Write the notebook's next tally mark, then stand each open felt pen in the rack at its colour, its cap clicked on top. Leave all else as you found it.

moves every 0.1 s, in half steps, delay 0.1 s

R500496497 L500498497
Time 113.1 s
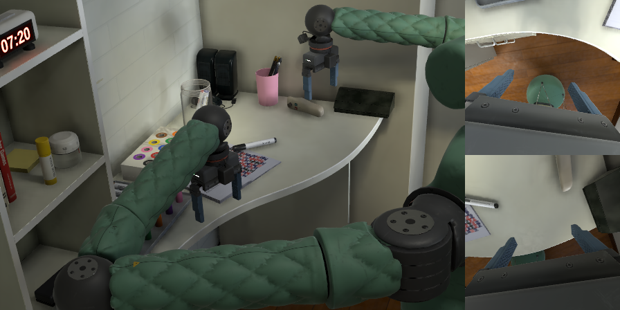C530 R550726730500600500569500572110e674688708 L477734592500600500569500572110e430695476

B498500505
B493498519
B486496537
B480494552
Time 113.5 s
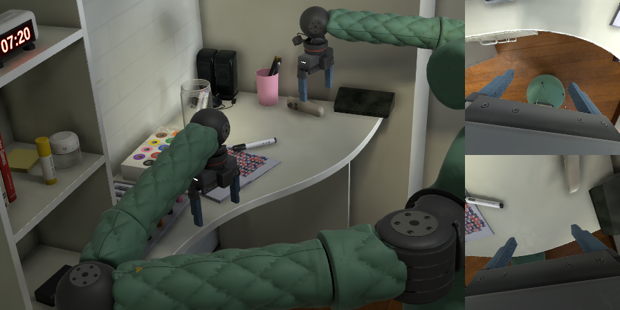C530 R544727727500600499567500574110e671688709 L476734586500600499567500574110e432695472

B476493563
B474493567
B475493566
B478494558
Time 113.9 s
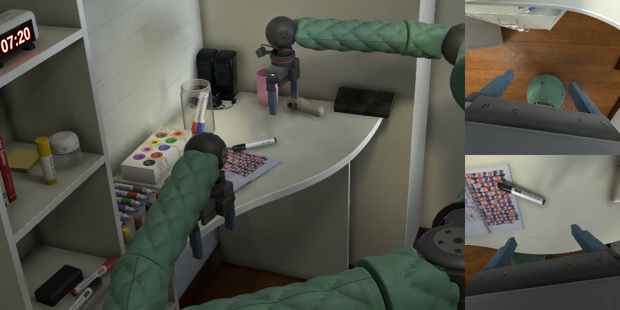C530 R519726706500600500553500585110e648688710 L476734555500600500553500585110e451695437

B484495543
B491498525
L501498502
hold
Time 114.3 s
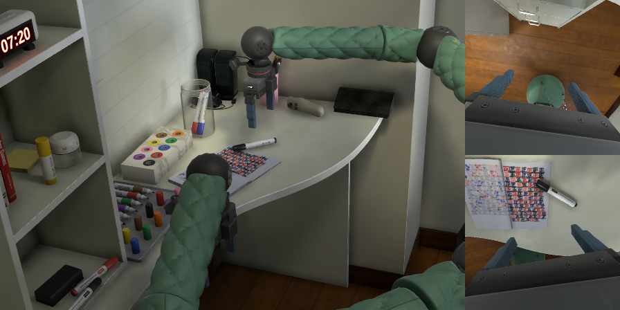C530 R505726692500600500544500590110e629688709 L478734538500600500544500590110e469695414

hold
hold
hold
hold
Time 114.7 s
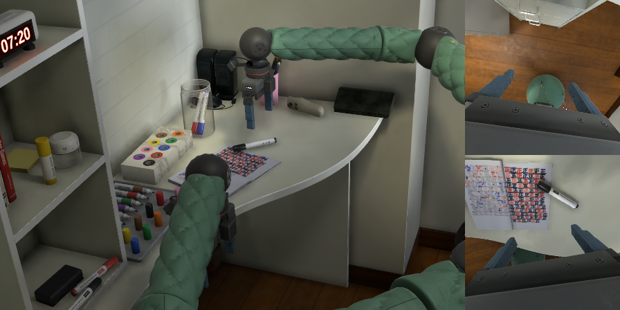C530 R504726692500600500544500590110e629688709 L478734538500600500544500590110e469695413

hold
hold
hold
hold
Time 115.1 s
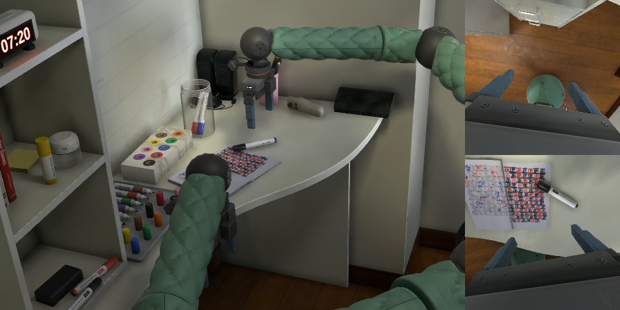C530 R505726692500600500544500590110e629688709 L478734538500600500544500590110e469695413

R489490488501500502460
R474484477501500502460
R449476458502498503460
R429474443502498503460
R415478433501498504460e402488477
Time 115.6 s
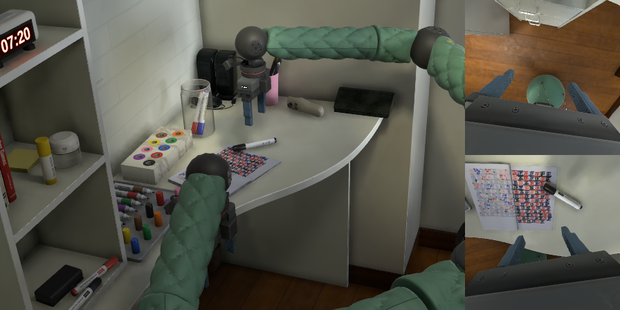C530 R499724688499600500544500590070e623687708 L478734538500600500544500590110e469695413

R407482426502498506463
R408486428
R407488427502498506500
R408490428502498506500
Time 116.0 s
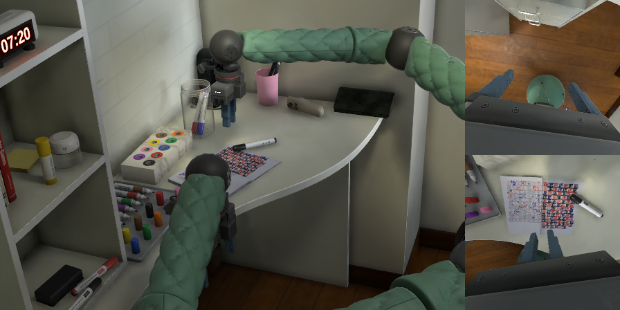C530 R481721674496600502542500591020e605685703 L478734538500600500544500590110e469695414

R406492425503498508500e395496455
R408494428505498506500e400494451
R406496428503498508500e396494445
R404498429502498506500
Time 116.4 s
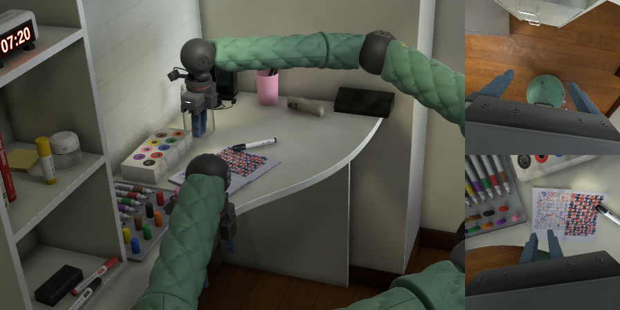C530 R462720659492600503541500591020e586683695 L478734538500600500544500590110e469695413

R408498431502498506500
R406502428502498506500
R407504429503498508500e403504427
R406508432503498508500e408500424
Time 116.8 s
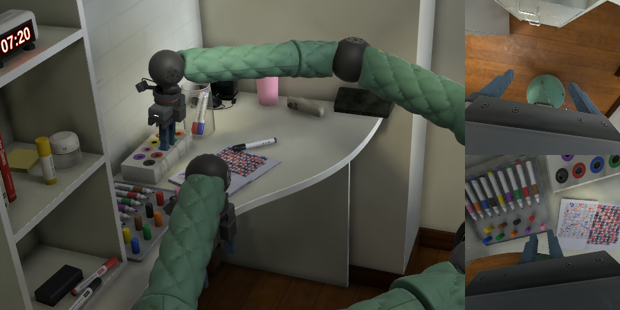C530 R442720645489599505540500592020e567683683 L478734538500600500544500590110e469695413

R407510434502498506500
R407516434502498506500
R409524435505498506500
R415534443505498506500
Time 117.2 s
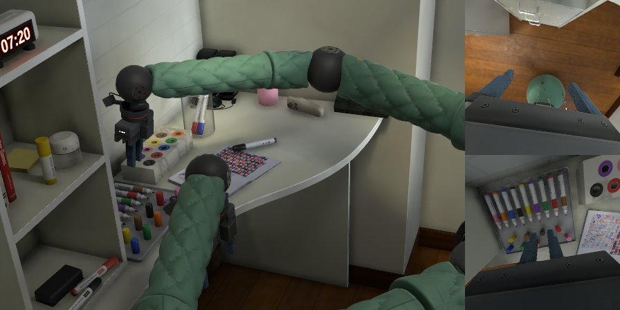C530 R422723631485599506539500592020e550682668 L478734537500600500544500590110e469695413

R426542455502498506500e433524418
R446538470
R468528484501500504500
R489514495
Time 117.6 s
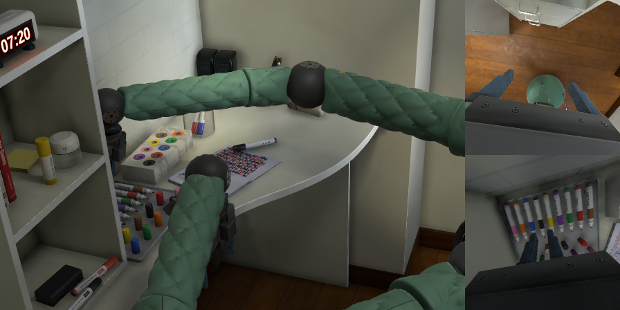C530 R406731621482598507538500593020e537685654 L478734538500600500544500590110e469695414

hold
hold
R503498500
hold
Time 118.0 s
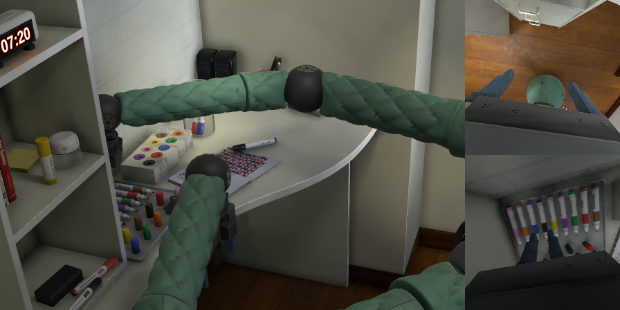C530 R404733620481598508538500593020e536687652 L478734538500600500544500590110e469695414

hold
R504494502
R506494501
hold
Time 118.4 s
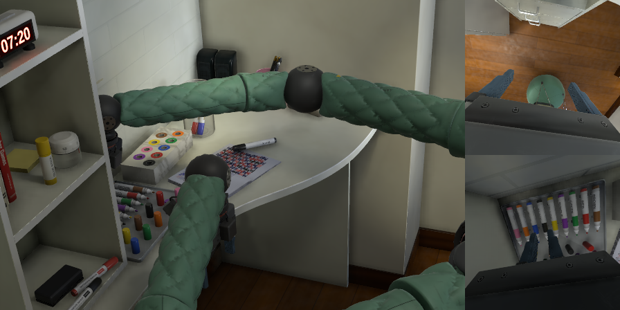C530 R404733620481598508538500593020e536687652 L478734537500600500544500590110e469695414

hold
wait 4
R501508502
R498522504
R495544506
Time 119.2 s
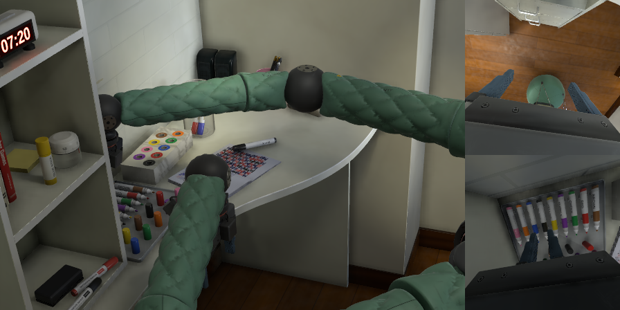C530 R404734620481598508538500593020e536687653 L478734538500600500544500590110e469695414

R492558506
R490570507
R490568507e483542473
R490562507e484538472
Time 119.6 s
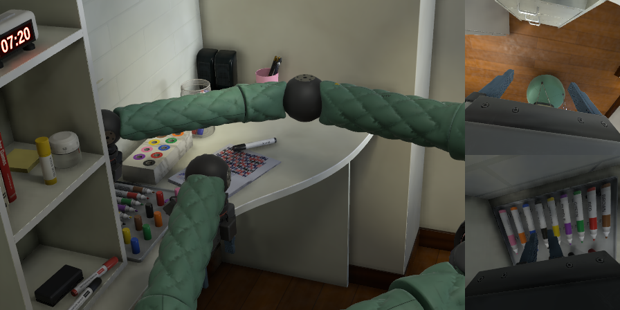C530 R402745621481598508537500593020e535693651 L478734538500600500544500590110e469695414

R492550506e484534472
R497534502e487528475
R500518503
R501504502
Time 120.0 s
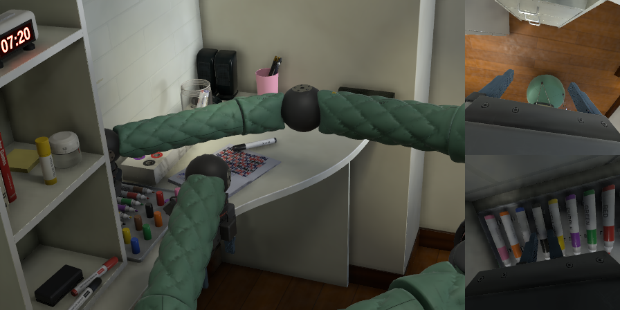C530 R400757622481598508538500593020e534699649 L478734537500600500544500590110e469695414

hold
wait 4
R503494500
hold
hold
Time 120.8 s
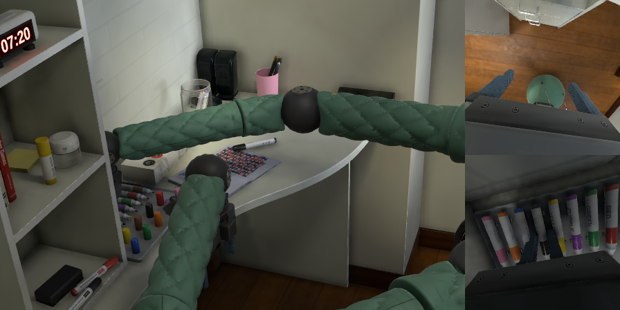C530 R400758622481598508538500593020e534699649 L478734538500600500544500590110e469694414

hold
R503498500500500500479
hold
hold
hold
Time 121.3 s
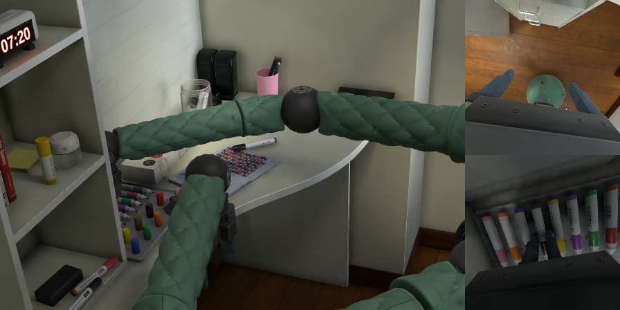C530 R400758622481598508538500593015e534699649 L478734538500600500544500590110e469694414

R503494500
R503486500
R506474501501500502500
R514454509504502505500
R527438520505504506500
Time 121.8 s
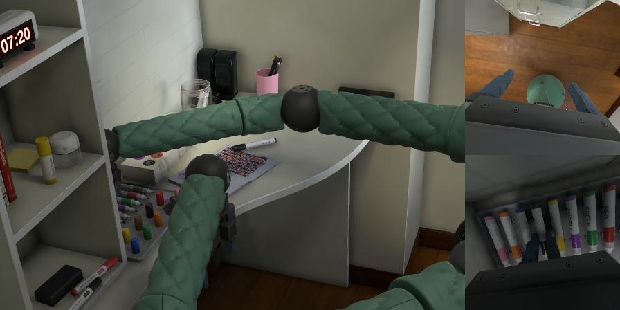C530 R400756622481598508538500593015e534698649 L478734538500600500544500590110e469694414

R547436538507506513500e536474553
R565446549509506516500
R581456564510506517500
R587468568512506516500
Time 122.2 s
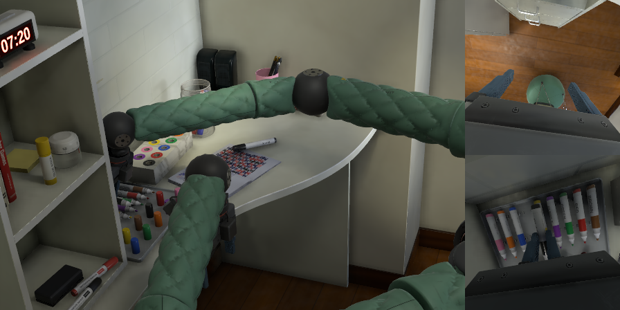C530 R408744629473595514541498591015e544692662 L478734538500600500544500590110e469695414

R587478568512506516500e581494577
R585482567510506517500e582494572
R588484567510508517500
R589486569511508519500
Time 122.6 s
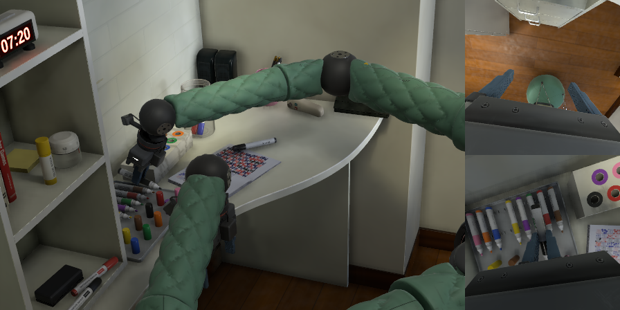C530 R425739642463590523545496589015e563689680 L478734537500600500544500590110e469695413

R592492569511506519500
R589492569510506517500e594506555
R589492569510506517500
R589492569511506519500
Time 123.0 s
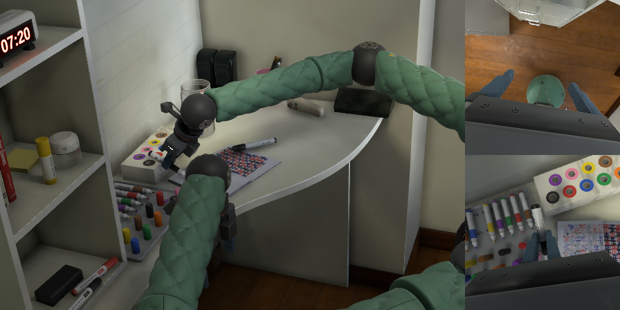C530 R443738656452582532550495587015e584689694 L478734538500600500544500590110e469695413

R591496567511506519500
R588496567511506519500e597516536
R589498569511506519500e606514534
R588498567511506519500e603514529
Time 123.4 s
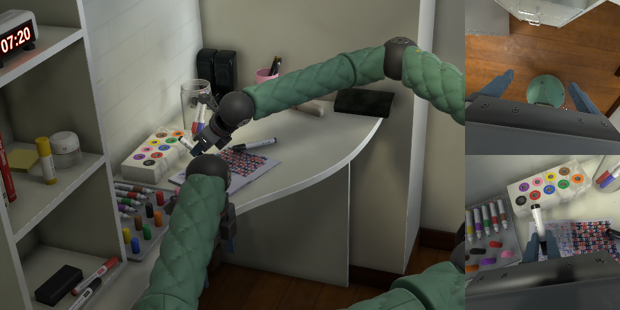C530 R462737670443572540554496584015e606692704 L478734538500600500544500590110e469695413

R590500566509506519500e605520522 Le497510507
R590500566510506520500e609522517
R587506565510504520500e608522513
R586514564511504519500e604522506 Le496506505
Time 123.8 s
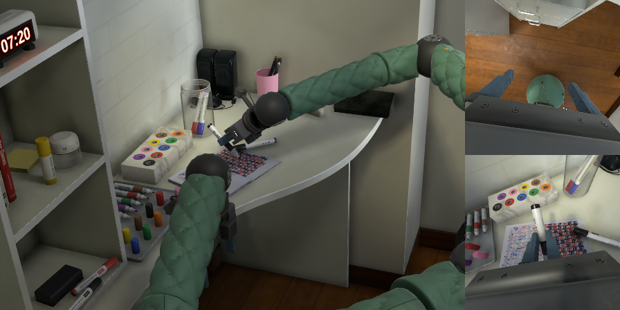C530 R480737684436561547558498581015e630694709 L478734538500600500544500590110e469695413

R569522551509504516500e581522503
R553524538507504513500
R532522521503502508500
R513516508
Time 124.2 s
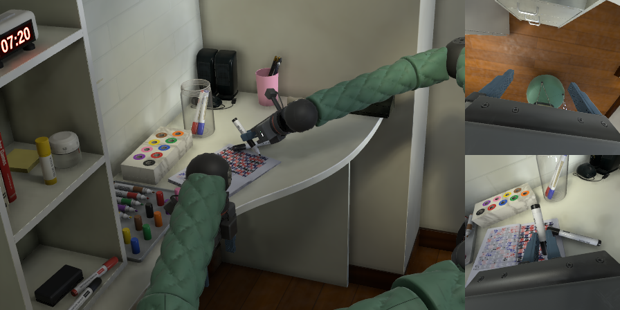C530 R494741695431550552560500580015e650698710 L478734538500600500544500590110e469695413

R503508500
R500500497
hold
hold
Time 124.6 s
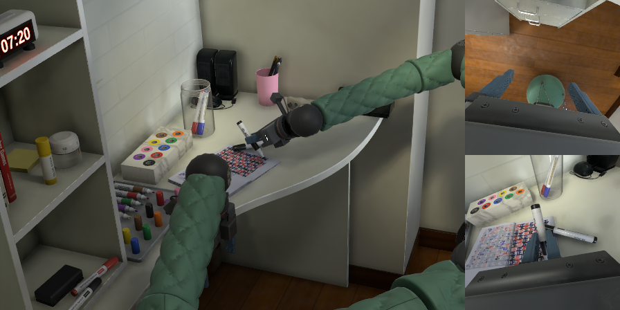C530 R496744697430549553560500580015e652699710 L478734538500600500544500590110e469695414

hold
hold
R498496497
hold
hold
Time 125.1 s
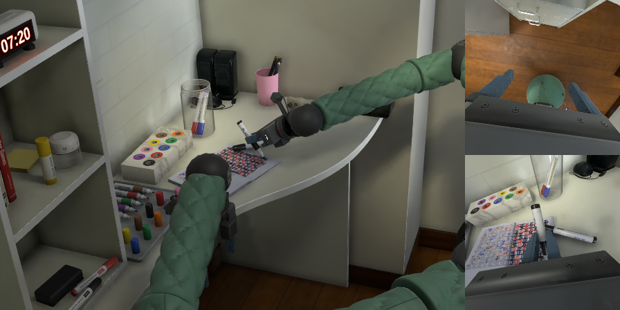C530 R496744697430549553560500580015e652699710 L478734538500600500544500590110e469695414

R500496497
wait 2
R502500499
R502504499
hold
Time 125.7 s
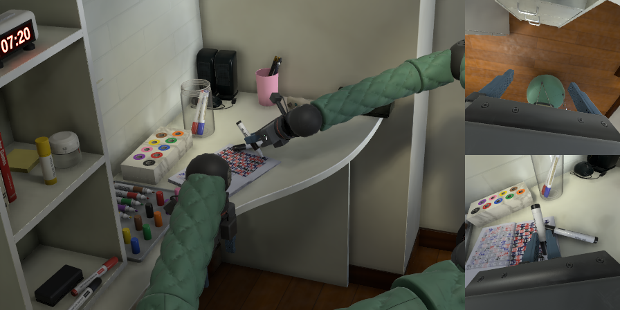C530 R495744696430549553560500580015e652699710 L478734538500600500544500590110e469695414

R502498499
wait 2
R500496497
R500498497
hold
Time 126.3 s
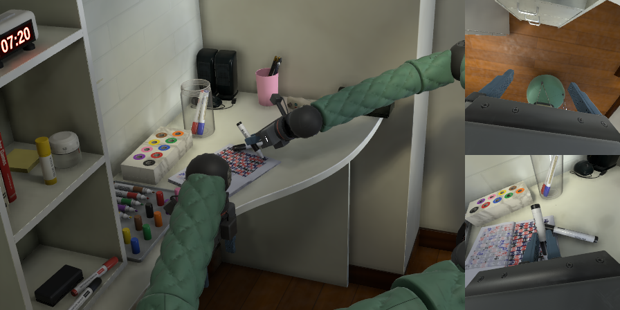C530 R496745697430549553560500580015e652699710 L478734538500600500544500590110e469695414

R500500497
hold
R502500499
hold
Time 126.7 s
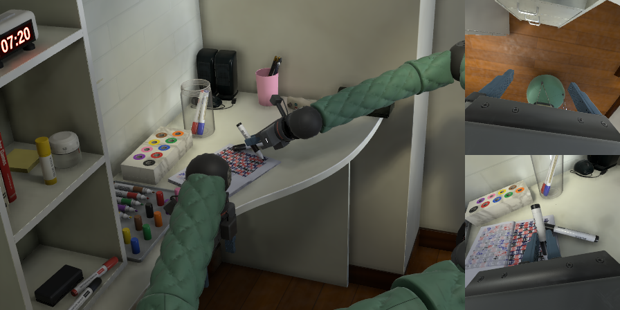C530 R495746697430549553560500580015e651700710 L478734538500600500544500590110e469695414

R502500499
hold
R503500500
R506500505
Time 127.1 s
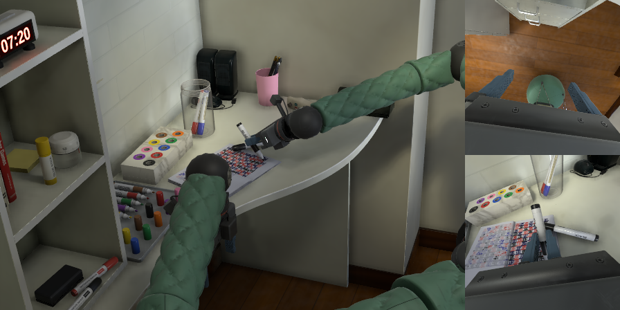C530 R496746697430549553560500580015e652700710 L478734538500600500544500590110e469695414

R510500507
R510498507503500500500
R509498506
R507498507
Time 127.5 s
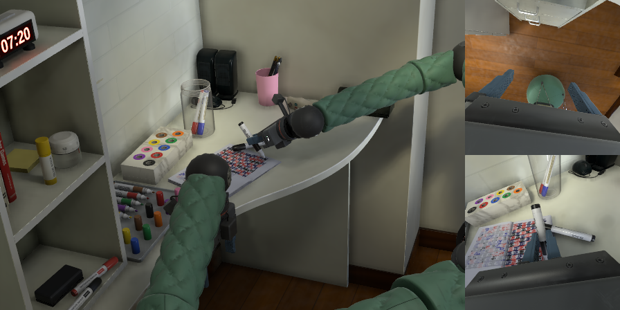C530 R497746698430548553561501580015e653700710 L478734538500600500544500590110e469695414

hold
hold
hold
R499492496
R498490494
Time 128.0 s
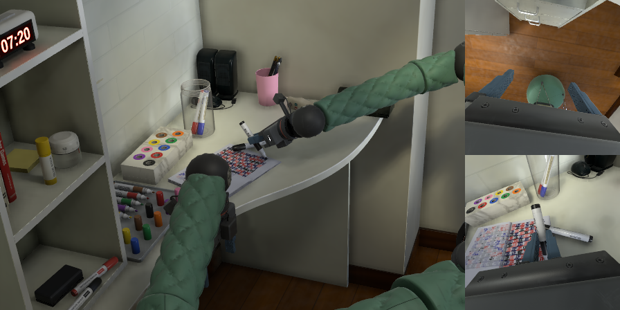C530 R498746699430548553561500580015e654700710 L478734538500600500544500590110e469695414

R495494494
R494498492
R497500492
hold
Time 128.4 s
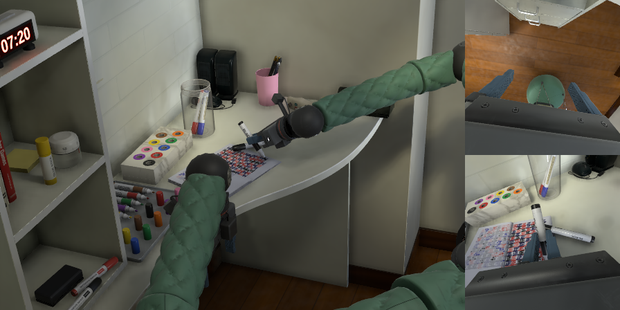C530 R497746698430548553561500580015e653700710 L478734538500600500544500590110e469695414

R500496497
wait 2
R500498497
hold
R500500497
hold
R504500495
R507500493
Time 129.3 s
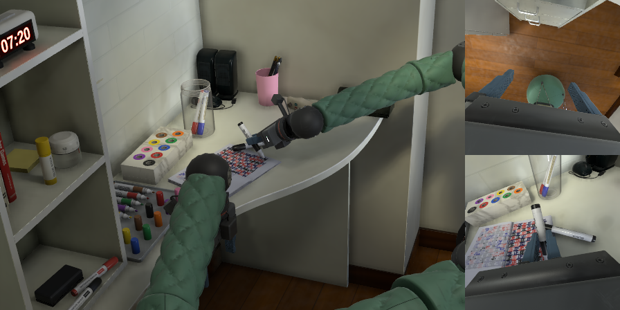C530 R496746698430548553561500580015e653700710 L478734538500600500544500590110e469695414

R509500491
R509500491
R510500490
R510500490
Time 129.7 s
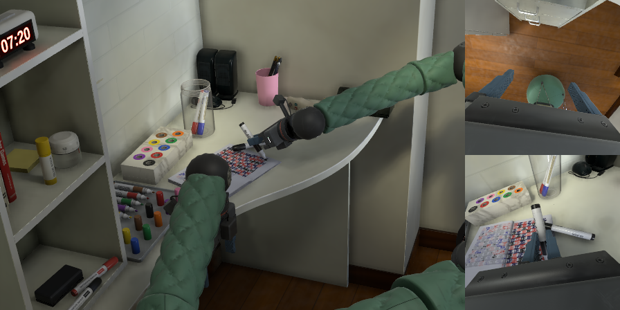C530 R498746697430548553561500580015e654700710 L478734538500600500544500590110e469695414

hold
hold
hold
R499492498
R499490498
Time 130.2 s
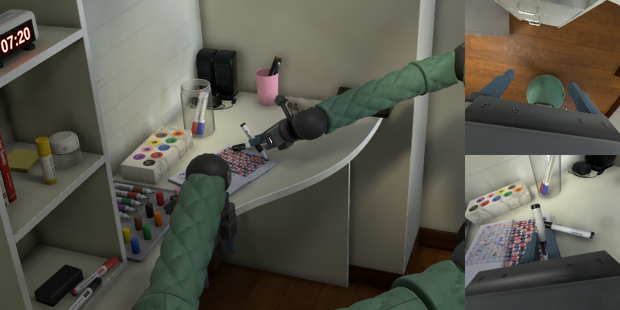C530 R498746696430548553561500580015e654700710 L478734538500600500544500590110e469695414

R497492502
R497498502
R497500502
hold
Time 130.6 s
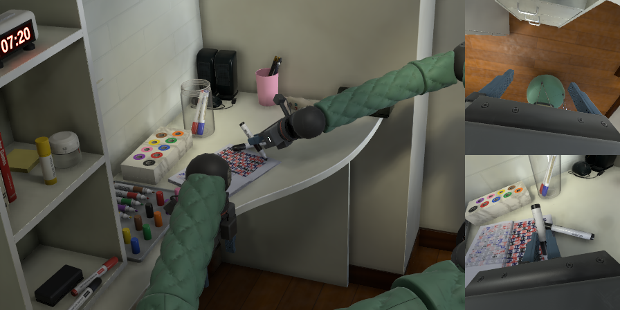C530 R498746697430548553561500580015e654700710 L478734538500600500544500590110e469695414

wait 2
R500496497
R500498497
hold
R500500497
R502500499
R504500502
R506500505
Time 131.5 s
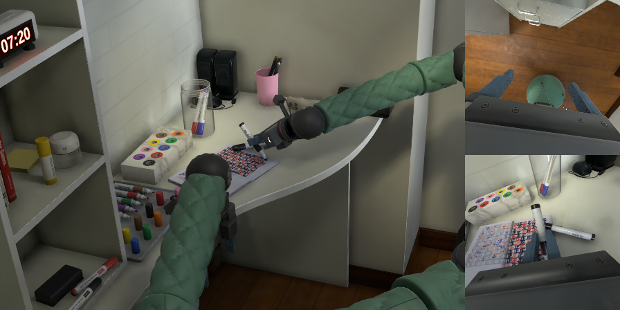C530 R497746697430548553561500580015e653700710 L478734538500600500544500590110e469695414

R507498507
R506498505
hold
hold
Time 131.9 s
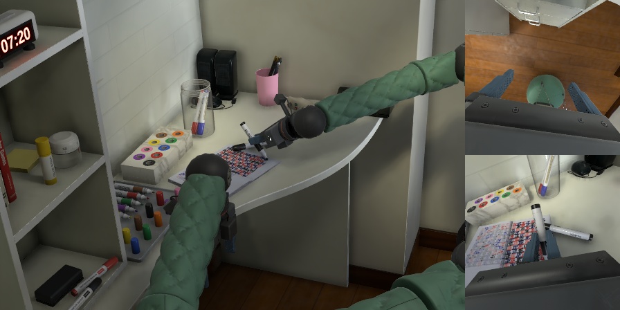C530 R498746698430548553561500580015e655700710 L478734538500600500544500590110e469695414

hold
R499492496
R497490492
R493492490
R492498489
R493500490
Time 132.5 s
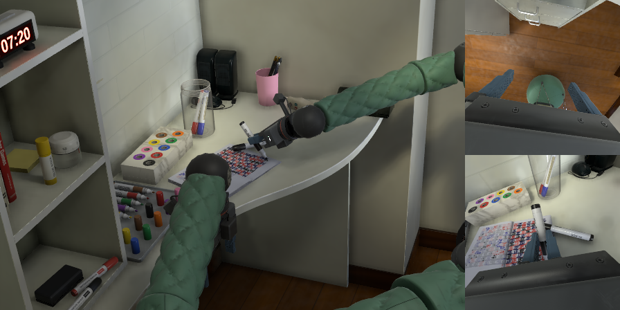C530 R497745697430548553561500580015e654700710 L478734538500600500544500590110e469695414

hold
hold
hold
hold
hold
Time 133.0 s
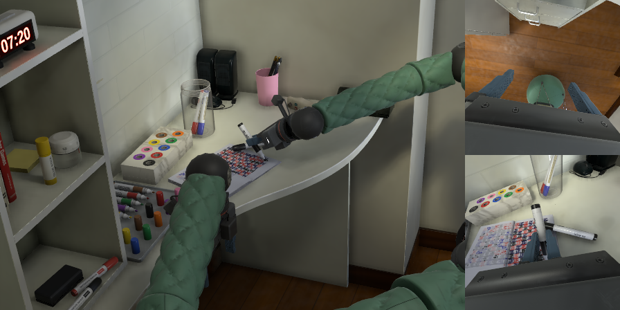C530 R496746696430548553561500580015e653701710 L478734538500600500544500590110e469695414

hold
R502498499
R502500499
hold
R504500495
R505500494
R509500491
R509500491
hold
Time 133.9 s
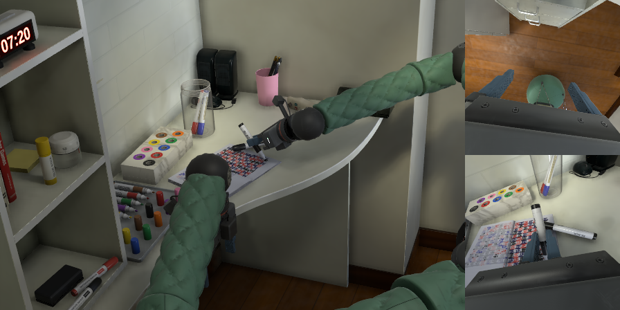C530 R497746696430548553561500580015e653701710 L478734538500600500544500590110e469695414

R504500495
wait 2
R500494497
R501492494
R498494494
